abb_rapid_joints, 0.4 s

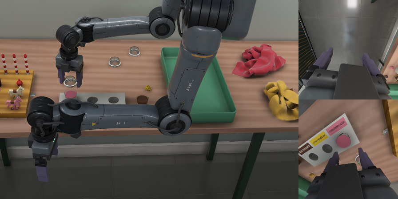R joints 14 0 -8 74 -36 -87 -36, 485 -146 98, 0 0 -100, 99 -17 0, 63. L joints 3 0 14 97 -4 -100 -10, 438 336 160, 0 0 -100, 0 -100 0, 94. Torso joints 691. Base. Camera 135 1137 1132, 2 -76 -64, -99 -8 7
T_ROB_R: MoveAbsJ [13.6,-0.5,-8.1,74.3,-35.8,-87.3,-36.4], vmax, fine, tool0;
T_ROB_R: g_MoveTo 62.7;
T_ROB_L: MoveAbsJ [2.8,0.0,14.0,97.3,-3.9,-100.0,-10.1], vmax, fine, tool0;
T_ROB_L: g_MoveTo 94.0;
Set_torso [691.5];
Set_base [0.0,0.0,0.0];

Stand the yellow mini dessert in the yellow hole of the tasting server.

T_ROB_R: MoveAbsJ [14.9,2.9,4.5,72.9,-41.6,-87.5,-43.6], vmax, fine, tool0;
T_ROB_R: g_MoveTo 59.7;
T_ROB_L: MoveAbsJ [2.8,0.0,13.9,97.3,-3.9,-100.0,-10.1], vmax, fine, tool0;
Set_base [0.0,0.1,0.0];
